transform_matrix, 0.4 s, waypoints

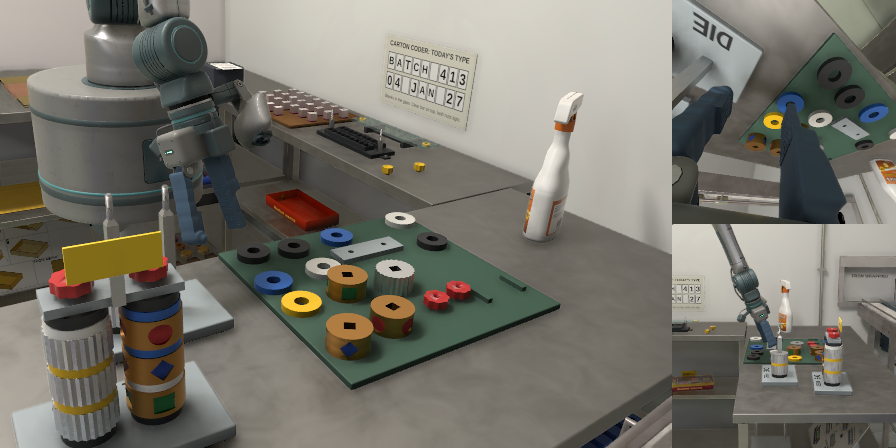R 528 -230 108, 37 8 -93, 3 99 10, 61. Camera 1083 -843 477, -48 78 -41, 83 55 7
matrix: -0.929 0.033 0.368 0.528 0.069 0.994 0.085 -0.230 -0.363 0.104 -0.926 0.108; gripper: 0.061

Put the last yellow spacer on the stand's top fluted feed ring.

matrix: -0.984 -0.177 -0.020 0.649 -0.178 0.978 0.109 -0.195 0.000 0.110 -0.994 0.060
